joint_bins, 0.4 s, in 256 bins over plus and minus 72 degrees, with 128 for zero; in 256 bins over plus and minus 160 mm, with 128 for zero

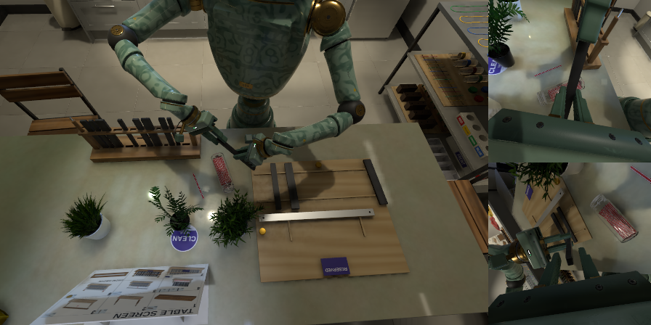R joints 85 31 -96 96 121 -52 -116, 457 9 271, -5 67 -74, 3 -74 -67, 35. L joints 43 39 -54 99 105 -70 -29, 452 77 202, 5 -73 -68, -100 -7 0, 15. Torso joints 400. Base. Camera 899 243 1013, -46 -14 -88, -34 94 2

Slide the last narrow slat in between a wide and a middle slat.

128 127 128 127 128 128 128 0 128 128 128 128 128 128 128 67 128 128 128 128
